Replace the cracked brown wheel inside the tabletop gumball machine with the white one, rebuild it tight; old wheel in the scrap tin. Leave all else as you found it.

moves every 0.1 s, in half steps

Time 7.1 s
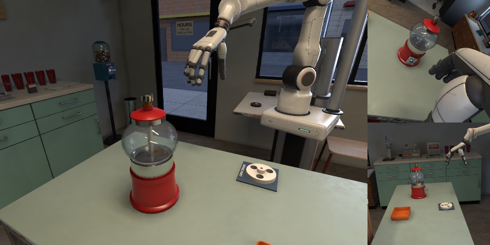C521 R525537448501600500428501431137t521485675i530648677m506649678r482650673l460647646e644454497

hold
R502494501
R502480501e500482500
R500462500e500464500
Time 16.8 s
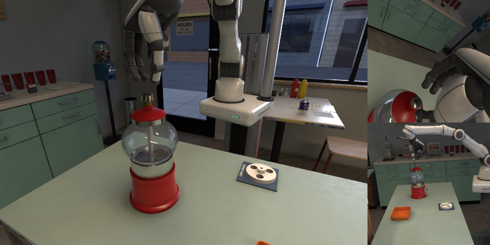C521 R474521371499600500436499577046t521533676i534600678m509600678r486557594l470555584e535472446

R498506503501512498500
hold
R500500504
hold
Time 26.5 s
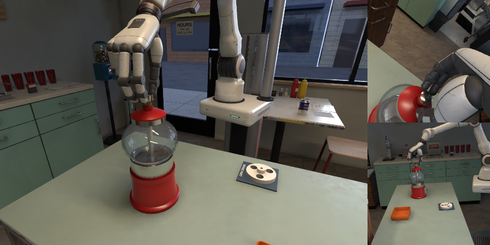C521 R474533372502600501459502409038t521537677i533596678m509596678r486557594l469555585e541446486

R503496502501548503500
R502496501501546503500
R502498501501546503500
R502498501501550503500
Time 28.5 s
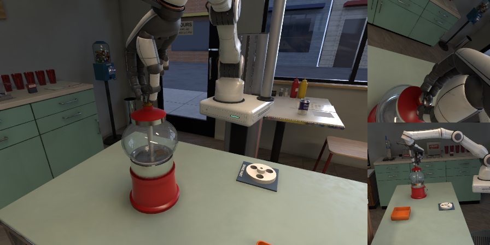C521 R474533371501600501441500580028t522542677i534591678m509591678r486557594l469555585e534475444

Rt501510497i499494498m500495498r500500499l501500499
Rt503527491i498487496m499489495r500500496l501500496
R501500503500498500500t504538484i497482493m499484492
R500498504500490500500t504535487i498483494m499486494r500500496l501501496
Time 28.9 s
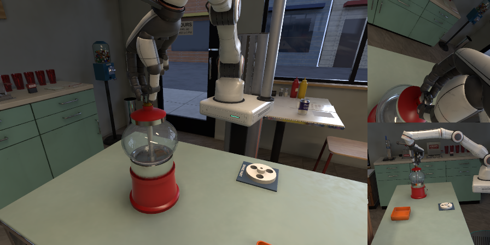C521 R474533371500600501440499580022t521545676i533589678m509588677r486557590l470556582e534475444

R499496506500476500500t504535487i497481494m499485494r500500496l501501496
R499496506500458500500i497480494m500484494r500500496
R499496506500442500500t503534487i497482494m500486494r500501496l500501497
R500496504497430501500t502531488i497484494m500488495r500501496l500501497
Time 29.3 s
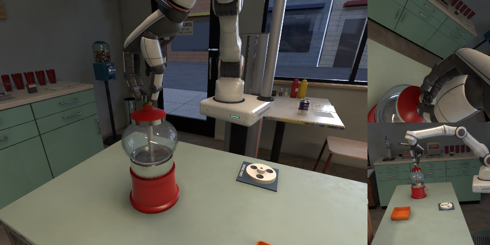C521 R474533371501600502419500559022t523545676i534588678m509587677r486557586l470557577e538465452

R500498504497424501500t501527490i497486495m500490496r500501496l500501497
R500498504497422501500t500523492i498488496m500492497r499501496l500501497
R500496504497418501500t500523493l500501497
R500496504497416501500t500525492r499502498l500501498
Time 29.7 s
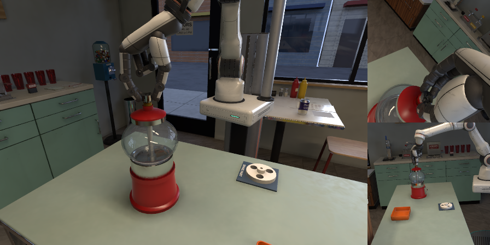C521 R474533371501600502401501512022t523545676i534588678m508587677r486558581l469558574e543452470

R500498504497416501500l500501499
R500498504497418501500
R500498504496426500500i498487496r500502499
R500498504496440500500
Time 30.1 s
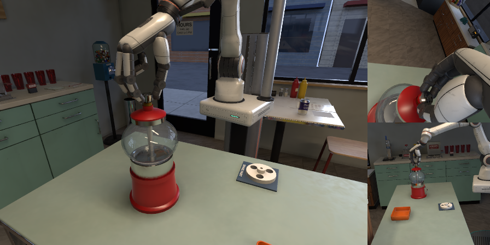C521 R474533371501600502415502447022t522545676i534588678m508588677r486560580l469559572e545446483

R500498504496450500500
R501498503498452499500
R501498503498452499500
R501498503498452499500
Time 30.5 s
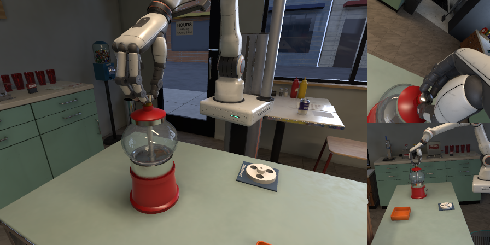C521 R474533372500600502437502422022t522545676i534588678m508588677r486561579l469559572e543445486

R500498504498452499500
R500498504498452499500
R501498503497452498500
R501498503497448498500
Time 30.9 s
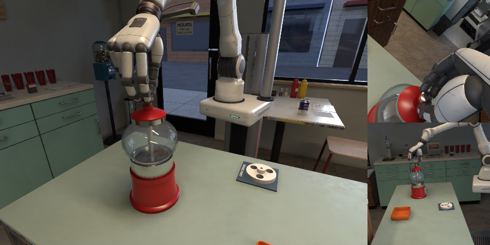C521 R474533372500600501474501403022t522545676i534588678m508588677r486561579l469559572e539446485

R501496503499444497500
R499498502501442498500
R501498503501438498500t501523492
R501498503499428497500
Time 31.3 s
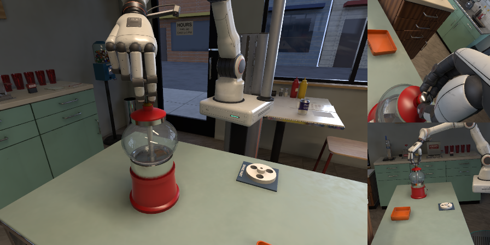C521 R473533372500600501512501401022t522545676i534588678m508588677r486561579l469559572e531451479

R499498502499424497500
R502498501501422498500
R502498501503424499500t501525492m500490496
R502498501501428498500i497486496
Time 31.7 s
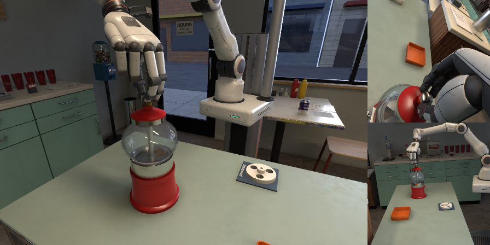C521 R473533371500600500569500428022t521545676i534588678m508588677r486561579l469559572e518463467

R502498501501434498500t501526492
R502498501503446499500
R502498501504462500500t501525492i497487495
R503498502503480499500t500512497i499493498m500495498
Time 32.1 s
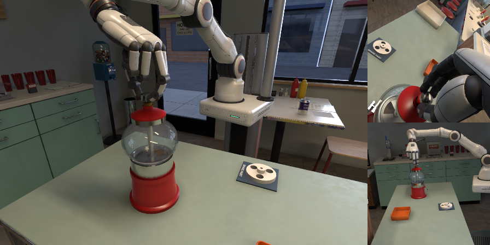C521 R473533371500600499592499461022t522545676i534588678m508588677r486561579l469559572e510477456

R503498502503492499500t499500500i500499500m500499500
Rt500499500i500501500m500501500
Rt500499500i500502500m500502500
Rt500499499i500503500m500503500
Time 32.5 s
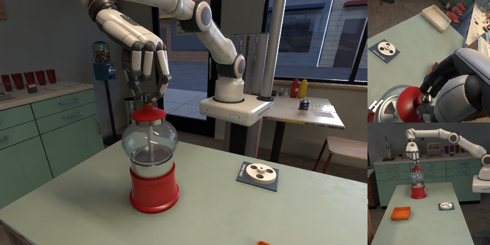C521 R473533371501600500594499465027t522542677i534590678m508589678r486561579l469559572e509480455

Rt500499499i500503500m500503500
Rt500495499i500506500m500505500r500497504l501498504
Rt500495500r500496505l500498504
Rt500497501i500503500r500498508l501497508
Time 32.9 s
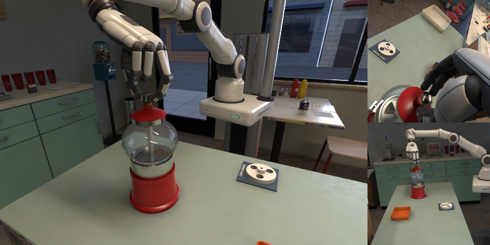C521 R474533371501600500594500465037t521537676i534596678m508595678r486558583l469558575e509480455

Rm501502501r500499505l500499505
Rm501501500r500500504l500500504
Rr500500503l501500502
Rr500500503l501500502
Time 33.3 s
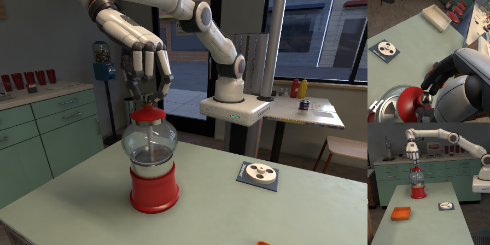C521 R473533371501600500594500465039t521537677i534596678m509596678r486558589l469556581e509480455

Rr500500503l501500502
Rr500500503l500500502
R500498504500506500500
R500498504500516500500l501499501
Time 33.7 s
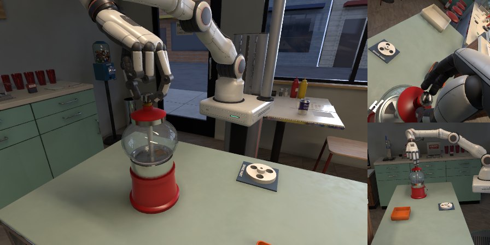C521 R473533371501600501593500463039t521537677i534596678m509596678r486558593l469556584e509479455

R500498504500532500500l501499501
R501496503500548500500
R502496504497560501500
R502496504497572501500
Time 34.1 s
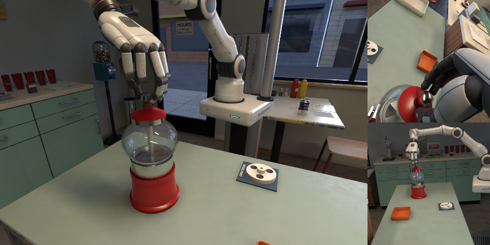C521 R473533371501600502576500435039t521537677i534596678m509596678r486557593l470555585e515467464

R502494504496578502500
R501494503496576502500
R502496504496574502500
R501498503498574503500
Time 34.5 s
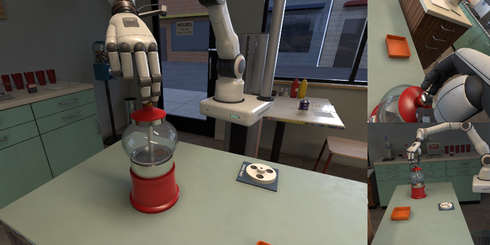C521 R473533372502600502535501406039t521537677i534596678m509596678r486557593l470555585e528453477

R503496502498570503500
R503496502498560503500
R503496502498552503500
R502496501498550503500
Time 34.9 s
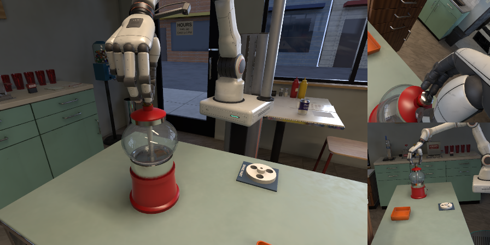C521 R474533372502600501485501401039t521537677i534596678m509596678r486557593l470555585e538447484

R502496501501548503500
R502496504501548503500
R503498502501548503500
R503496502499546502500
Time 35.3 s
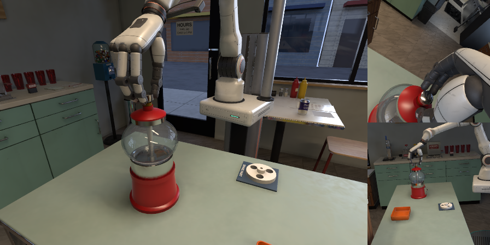C521 R474533372502600501446502416039t521537677i534596678m509596678r486557593l470555585e543445486

R502496501501546503500
R502498501501548503500
R502498501501552503500
R502498501502558501500
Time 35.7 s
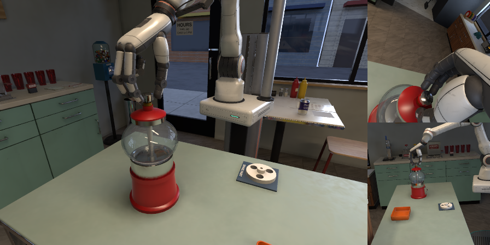C521 R474533372501600500419501441039t521537677i534596678m509596678r486557593l470555585e545445485

R500496500502560501500
R500498500502566501500
R499498502503578502500
R500498500503584502500
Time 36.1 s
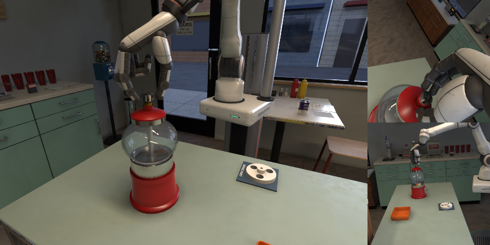C521 R474533372501600500402501481039t521537677i534596678m509596678r486557593l470555585e544449475

R503500499502584501500
R502500501503582499500
R501500503503578499500
R502500501503572499500
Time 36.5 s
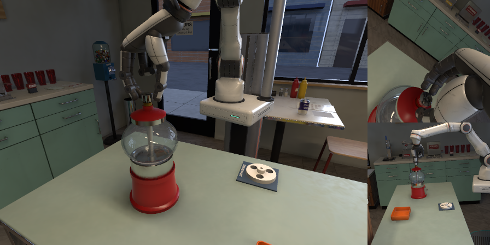C521 R474533371500600499413500549039t521537677i534596678m509596678r486557593l470555585e540460458

R502500501503566499500
R501500503504552498500
R501502503502536497500t500503500i500498500
R501502503501520498500t500506500i500494500m500496501
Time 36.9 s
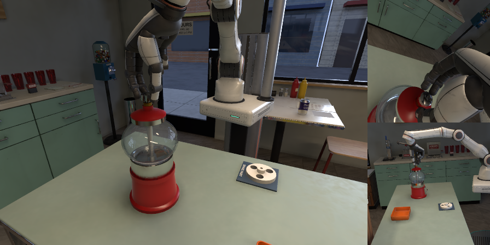C521 R474533371500600501438500579038t521537677i534596678m509596678r486557593l470555585e534473445

Rt500506500
Rt500506500i500494500m500495500
Rt500502499i499498499m500498499
Rt501519494i498490497m499491496r500500498l500501498
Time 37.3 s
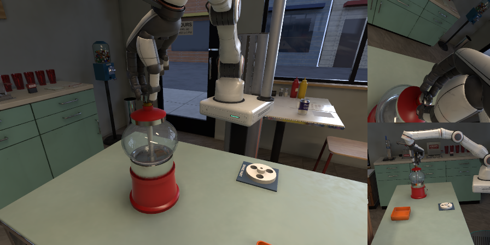C521 R474533371500600501441499581027t522543677i534590678m509591678r486557593l470555585e534475444

Rt503535487i497483494m499484493r500500496l501500496
R500496504500494500500t505543481i497478492m499481491r500500496l501501496
R500496504500484500500t505542482m499482492r500500496l501501496
R499494506500466500500i496478492r500500496l501501496
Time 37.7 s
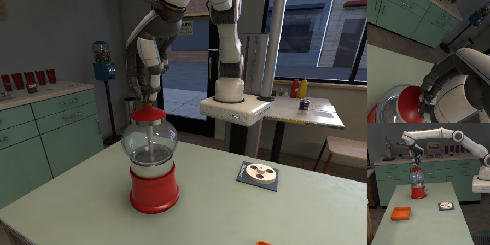C521 R474533371501600502436499577021t522546676i535589677m508588676r486557589l470556580e535473445

R499494506497448501500t504540484i496479493r500501496
R499494506497436501500t503538484i496480493m500484493r500501496l500501497
R499496506497428501500t503534487i497482494m500486494r499501496l500501497
R499496506499424502500t502529490i497485495m500489496r499501496l500501497
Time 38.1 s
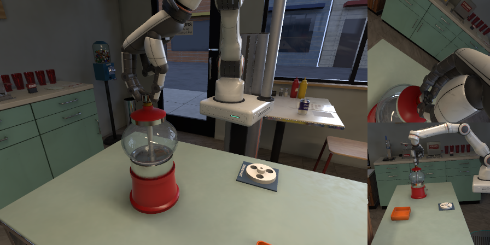C521 R474533371501600502412500547021t522546676i534588678m508587676r486558584l470558576e540459459

R499496506497420501500t501526491i497487496m500490497r499501497l500501497
R498496503497416501500t500524492i497488496m500492497r500502497l500501498
R498496503497416501500t500522493i498489497
R500496504497416501500m500493497r500502499
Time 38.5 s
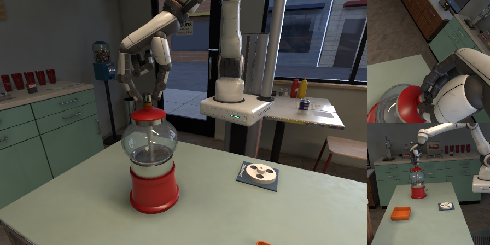C521 R474533371501600502402501480022t522545676i534588678m508588677r486560580l469559573e544449476

R500496504496424500500t500524492i498488496m500491496
R500496504496436500500t500525492i497487496
R500496504496446500500t501526491
R500496504497450501500t501527491i497486496m500490496
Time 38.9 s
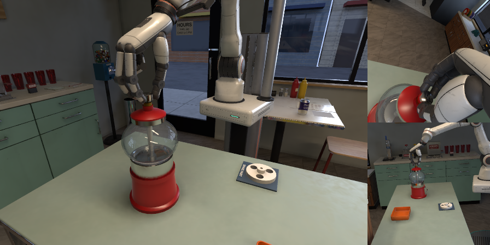C521 R474533372501600502424502435022t522545676i534589678m508588677r486561580l469559573e545446485

R500496504498450499500
R498496503498452499500i498485495
R499496502497452498500t500526491
R499496502498452499500
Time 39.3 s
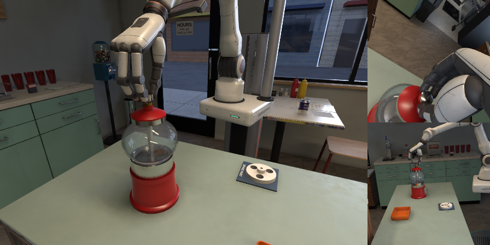C521 R474533372500600502453502412022t522546676i534589678m508588677r486561580l469559573e542446486

R499496502498454499500t500525491i497486495m501490496
R501496503498450499500
R499496502497444498500
R499496502498444496500
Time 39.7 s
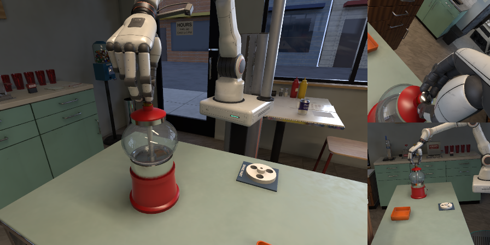C521 R474533372500600501489501401022t522545676i534588678m509588677r486561580l469559573e537448483

R501496503499440497500t501527491m500489496
R501496503500432500500
R502496501499426497500t501528490i497485495m500488495
R502496501500424496500
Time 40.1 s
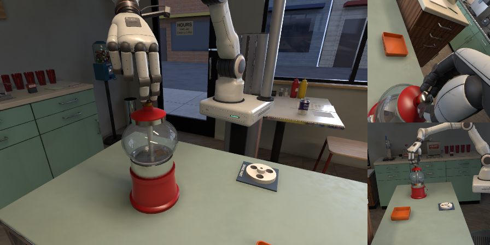C521 R473533371499600500538501408022t521546676i534588678m509588677r486561580l469559573e526454475

R502496501501422498500
R502496501501426498500t501527491m500489496
R502496501502430497500
R502496501502438497500
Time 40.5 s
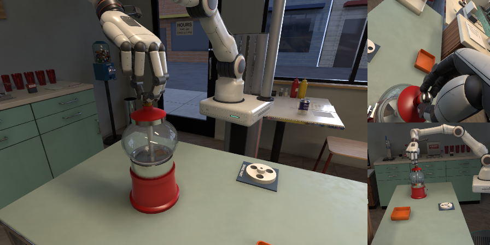C521 R473533371499600499578500438022t521546676i534588678m509588677r486561580l469559573e514469462

R503496502504456498500
R503496502503472499500t500520494i498489497m500492497
R503496502503486499500t500507498i499496499m500497499
Rt500499500i500501500m500501500
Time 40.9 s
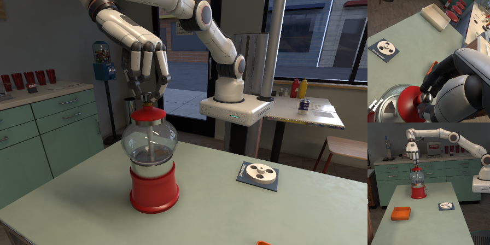C521 R473533371500600500593500464023t521545676i534589678m509589677r486561580l469559573e509480455

Rt500499500i500501500m500501500
Rt500499500i500502500m500502500
Rt500499500i500502500m500502500
Rt500495500i500505500m500506500r500499502l500499502
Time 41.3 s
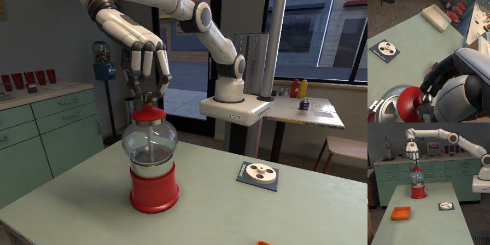C521 R473533371501600501594500465028t521542677i534591678m509591678r486561580l469559573e509481454

Rt500494500m500505500r500498506l500498505
Ri499503500r500498505l500498504
Rt500499500r500498509l501498507
Rl501499506
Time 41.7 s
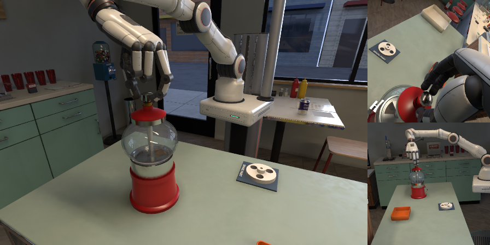C521 R473533371501600501593500465038t521536677i534595678m509596678r486558587l469556578e509481454

Rr500499506l501499506
Rr500500503
hold
Rr500500501
